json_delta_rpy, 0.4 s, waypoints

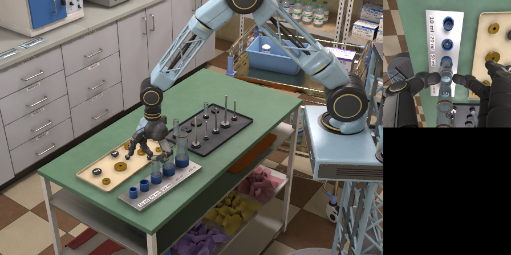R 722 10 129, 0 0 -100, 80 -60 0, 24, tips 0 -26 159, 30 95 176, 0 21 160, -30 95 176. Camera 464 1643 1300, 6 -84 -53, -100 -7 0

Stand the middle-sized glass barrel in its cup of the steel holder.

{"arm": {"position": {"x": 0.2, "y": 0.0, "z": -1.1}, "rotation": {"roll": -0.1, "pitch": 0.5, "yaw": 0.0}, "grip": 0.19, "thumb": {"thumb_x": 0.0, "thumb_y": -3.9, "thumb_z": -0.1}, "index": {"index_x": 0.0, "index_y": -0.4, "index_z": 0.2}, "middle": {"middle_x": 0.0, "middle_y": 3.2, "middle_z": 0.1}, "ring": {"ring_x": 0.0, "ring_y": -0.4, "ring_z": 0.2}}}
